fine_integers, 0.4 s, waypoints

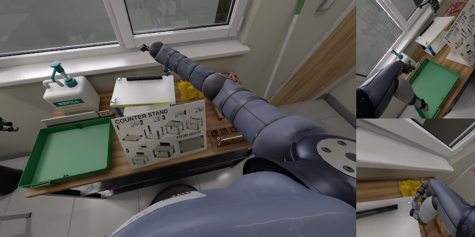R 738 -203 224, 0 1 -100, 61 -79 -1, 2, tips 18 34 106, 18 57 108, 7 45 63, -10 43 56, -22 42 51. L 421 410 383, 0 0 -100, -86 50 0, 96, tips 15 12 123, 21 -104 125, 4 -106 125, -13 -107 121, -28 -104 102. Base. Head -20 57. Camera 116 -24 736, 51 -19 -84, -34 -94 0
73804,-20250,22398,-29670,-10148,7,245,1772,3363,10639,1843,5719,10780,653,4496,6266,-1002,4315,5562,-2188,4160,5098,42109,40995,38258,-15666,27214,0,9600,1518,1221,12284,2095,-10448,12464,399,-10644,12531,-1252,-10689,12138,-2767,-10448,10212,0,0,0,-3497,9938

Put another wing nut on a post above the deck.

73831,-20264,21136,-29668,-10147,10,0,1785,3822,10439,1975,5042,10392,655,4499,6258,-1015,4344,5536,-2130,4097,5111,42110,40982,38266,-15664,27212,2,9546,1521,1231,12281,2097,-10606,12443,404,-10553,12507,-1243,-10628,12205,-2768,-10459,10216,1,-3,0,-3487,9938
